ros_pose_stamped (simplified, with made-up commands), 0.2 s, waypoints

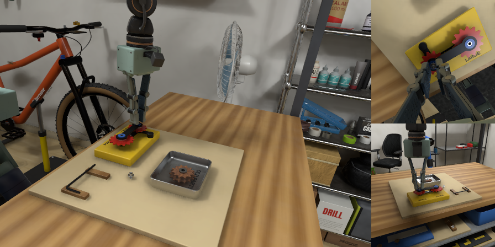R 514 174 91, 0 0 -100, -29 -96 0, 13. Base. Camera 825 -412 372, -26 88 -41, 94 33 10
pose: {position: {x: 0.5143, y: 0.1737, z: 0.0908}, orientation: {x: 0.989, y: -0.148, z: 0.000, w: 0.002}}
gripper: {position: 0.0131}
base: {forward: 0.0000, left: 0.0000, turn_left: 0.000}

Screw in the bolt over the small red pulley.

pose: {position: {x: 0.5139, y: 0.1736, z: 0.0898}, orientation: {x: 0.997, y: 0.074, z: 0.000, w: 0.002}}
base: {forward: -0.0001, left: 0.0000, turn_left: 0.000}
